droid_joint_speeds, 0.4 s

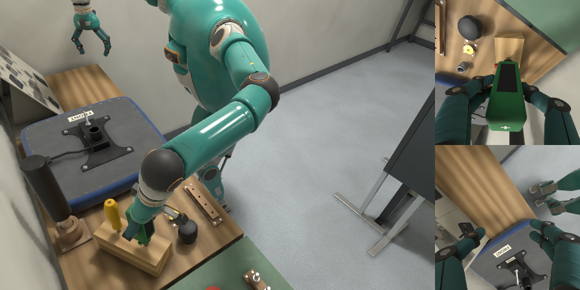R joints 105 73 -64 120 104 -95 -81, 417 -188 990, 0 -1 -100, -89 46 0, 75, tips 0 -47 145, 12 46 147, -12 46 146. L joints 62 95 -44 59 -62 83 17, 490 594 935, 19 -29 -94, 81 58 -1, 36, tips 0 26 145, 12 -27 146, -12 -27 146. Torso joints 426. Base. Camera 535 989 1523, -37 -63 -68, -88 48 4

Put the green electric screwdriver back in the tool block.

[0.00, 0.00, 0.00, 0.00, 0.00, 0.00, 0.00, 0.40, 0.000, 0.000, 0.000, 0.000, 0.000, 0.000, 0.000, 0.000, 0.000, 0.00, 0.00, 0.00, 0.00, 0.00, 0.00, 0.00, 0.66, 0.000, 0.052, 0.015, 0.000, -0.047, 0.012, 0.000, -0.049, 0.013, 0.000, 0.000, 0.000, 0.000]
